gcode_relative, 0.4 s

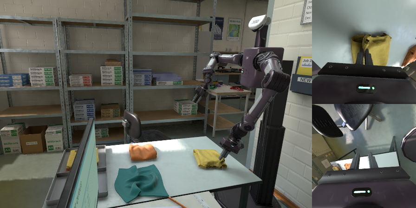R 457 -178 277, 47 2 -88, -88 -3 -47, 26. L 323 365 47, 44 5 -90, 89 10 44, 4. Base. Camera 608 1511 662, 11 -96 -24, -99 -12 2

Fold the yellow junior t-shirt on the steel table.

T2 G91 G1 X-11.8 Y-1.0 Z-6.1 A1.6 B-14.7 C-0.3 S4.9
